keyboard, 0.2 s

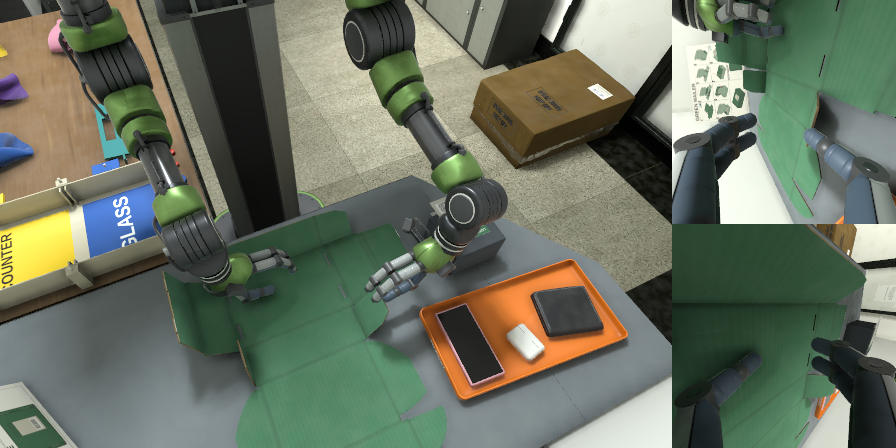R -120 782 383, 65 71 28, 58 -70 42, 54, tips 0 -33 144, 12 38 146, -12 38 146. L 87 732 328, -75 50 -43, 44 87 23, 51, tips 0 30 144, 12 -38 147, -12 -38 147. Base. Camera 821, 0 84 55, 100 0 0

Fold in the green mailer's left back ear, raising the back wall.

R> z39 L> d7 w3 z4 thumb 0 3 1
